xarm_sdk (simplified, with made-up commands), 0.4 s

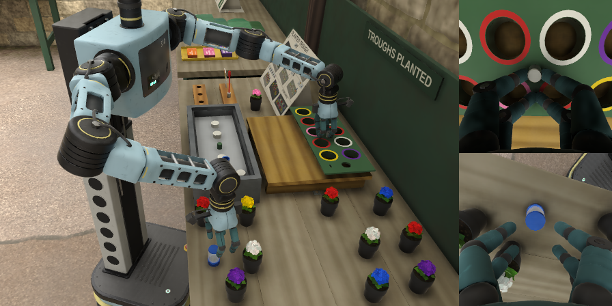R 425 -328 74, 0 0 -100, -63 78 0, 48, tips 19 -33 131, 19 32 131, -19 32 131, -19 -32 131. L 641 227 116, 8 4 -100, 40 -92 0, 12, tips 19 13 130, 19 -15 130, -19 -4 131, -19 6 131. Base. Camera 620 -992 862, -21 78 -59, 96 28 2
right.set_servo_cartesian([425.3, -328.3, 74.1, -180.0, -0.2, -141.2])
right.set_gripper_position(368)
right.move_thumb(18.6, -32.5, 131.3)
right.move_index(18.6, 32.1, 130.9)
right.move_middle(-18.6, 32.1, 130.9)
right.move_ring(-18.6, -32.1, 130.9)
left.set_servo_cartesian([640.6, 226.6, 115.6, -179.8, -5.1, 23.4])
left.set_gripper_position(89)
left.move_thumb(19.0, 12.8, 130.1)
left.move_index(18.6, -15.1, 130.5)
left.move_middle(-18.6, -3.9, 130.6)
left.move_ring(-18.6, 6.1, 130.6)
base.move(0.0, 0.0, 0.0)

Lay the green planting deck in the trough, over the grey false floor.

right.set_servo_cartesian([424.8, -328.5, 74.3, -180.0, -0.1, -141.2])
right.set_gripper_position(371)
right.move_thumb(18.6, -32.8, 131.3)
right.move_index(18.6, 32.6, 131.6)
right.move_middle(-18.6, 32.6, 131.6)
right.move_ring(-18.6, -32.6, 131.6)
left.set_servo_cartesian([628.8, 220.4, 156.3, -177.8, -5.2, 23.2])
left.set_gripper_position(0)
left.move_thumb(19.0, -4.4, 122.2)
left.move_index(18.6, 13.2, 116.0)
left.move_middle(-18.6, 22.0, 113.7)
left.move_ring(-18.6, -18.7, 114.7)
base.move(0.0, -0.3, 0.0)
